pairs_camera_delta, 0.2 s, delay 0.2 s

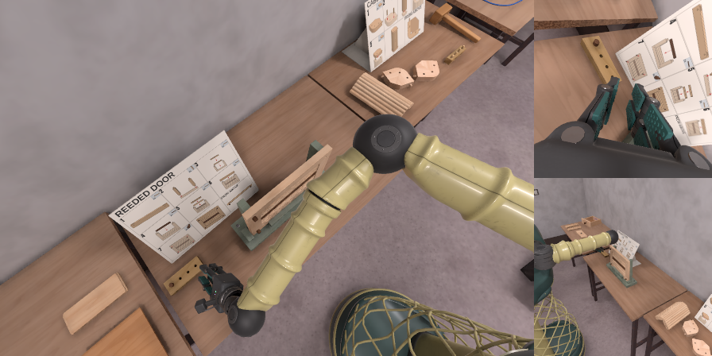R -179 294 770, -57 -10 82, 13 -99 -4, 24. Base. Camera 952, -3 -39 -92

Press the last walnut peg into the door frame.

position x=-89 y=+33 z=+15 rotation rx=-14.4 ry=+3.2 rz=+23.6
